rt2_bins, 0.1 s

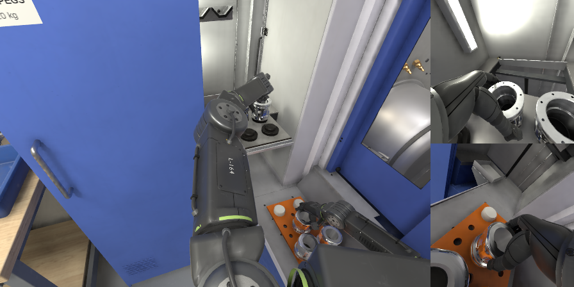R 528 -50 673, -1 0 -100, 89 45 -1, 69, tips 12 2 104, 18 91 104, 3 77 105, -11 79 102, -23 79 90. L 771 253 1026, 44 -16 -88, -33 -94 0, 81, tips 13 15 100, 17 -93 102, 3 -95 103, -10 -95 100, -24 -92 83. Base. Camera 5 220 1478, 75 14 -64, 17 -99 -2

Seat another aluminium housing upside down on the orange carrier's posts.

0 128 128 128 128 128 128 83 128 128 128 128 128 128 128 128 128 128 128 128 128 128 128 127 128 129 128 128 128 0 128 128 128 128 128 128 128 128 128 128 128 128 128 128 128 128 128 128
